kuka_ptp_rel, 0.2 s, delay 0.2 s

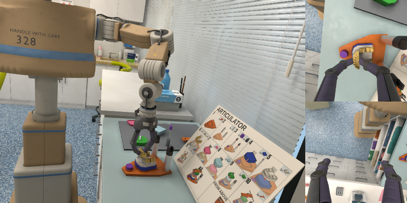R joints 143 28 -98 117 -84 49 88, 285 -197 424, 0 0 -100, 0 100 0, 126, tips 0 -74 146, 0 74 147. L joints 91 38 -118 77 -63 6 52, 433 363 82, 0 0 -100, -20 98 0, 10, tips 0 14 145, 0 -12 146. Torso joints 673. Base. Camera 1106 102 509, -88 36 -30, 33 93 15

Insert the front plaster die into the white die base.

L: PTP_REL {A1 -1.21, A2 -0.86, A3 -0.34, A4 -2.03, A5 0.74, A6 0.47, A7 -1.09}
L: GRIP(0.0)
